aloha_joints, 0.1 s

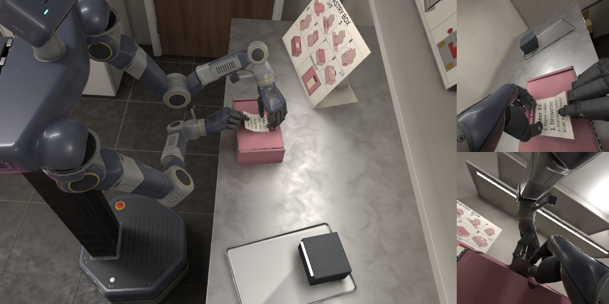R joints -23 41 -88 53 119 95 -60, 505 140 104, 95 3 -33, 33 -7 94, 0, tips 16 42 124, 17 52 125, 6 45 63, -10 43 56, -22 42 51. L joints 3 43 3 69 32 -97 -60, 578 142 100, -1 1 -100, -45 89 1, 33, tips 15 -23 124, 21 -71 125, 4 -71 125, -12 -72 121, -28 -74 109. Torso joints 639. Base. Camera 373 -672 1130, 5 55 -83, 100 -6 2
[0.050, 0.756, 0.053, 1.209, 0.551, -1.687, -1.050, 0.35, 0.015, -0.023, 0.124, 0.021, -0.071, 0.125, 0.004, -0.071, 0.125, -0.012, -0.072, 0.121, -0.028, -0.074, 0.109, -0.409, 0.710, -1.533, 0.933, 2.073, 1.665, -1.053, 0.00, 0.016, 0.042, 0.124, 0.017, 0.052, 0.125, 0.006, 0.045, 0.063, -0.010, 0.043, 0.056, -0.022, 0.042, 0.051, 0.639, 0.000, 0.000, 0.000]

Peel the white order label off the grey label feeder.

[0.051, 0.738, 0.052, 1.191, 0.550, -1.657, -1.069, 0.35, 0.015, -0.022, 0.124, 0.021, -0.071, 0.125, 0.004, -0.071, 0.125, -0.012, -0.071, 0.121, -0.028, -0.073, 0.109, -0.410, 0.711, -1.532, 0.930, 2.074, 1.663, -1.051, 0.00, 0.018, 0.054, 0.120, 0.020, 0.033, 0.117, 0.006, 0.044, 0.063, -0.010, 0.043, 0.055, -0.021, 0.042, 0.051, 0.639, 0.000, 0.000, 0.000]
